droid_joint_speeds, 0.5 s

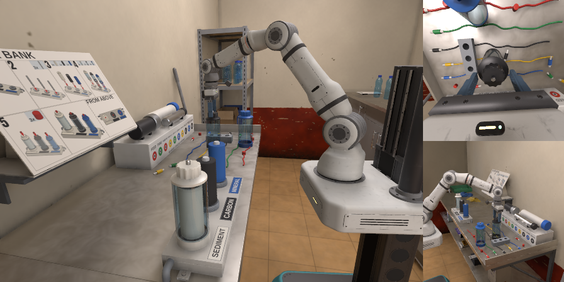R joints 37 33 79 0 70 -30, 541 -363 179, -1 2 -100, 13 99 2, 73. Torso joints 495. Base. Camera 431 832 413, 9 -95 -30, -100 -9 -3

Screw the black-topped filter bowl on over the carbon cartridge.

[0.00, 0.01, 0.01, 0.00, -0.02, 0.00, 0.70, 0.000, 0.000, 0.000, 0.000]
